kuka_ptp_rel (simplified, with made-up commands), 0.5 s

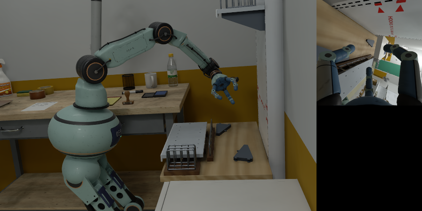R joints -36 58 68 114 -82 -16, 579 174 927, 37 -81 -46, -29 -57 77, 77, tips 0 -46 147, 40 23 147, -40 23 146. Torso joints 275. Base. Camera 593 -1674 1337, -19 96 -23, 98 17 -9

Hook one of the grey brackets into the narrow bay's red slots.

PTP_REL {A1 3.97, A2 4.10, A3 -9.65, A4 19.71, A5 -1.62, A6 22.87}
GRIP(77.2)
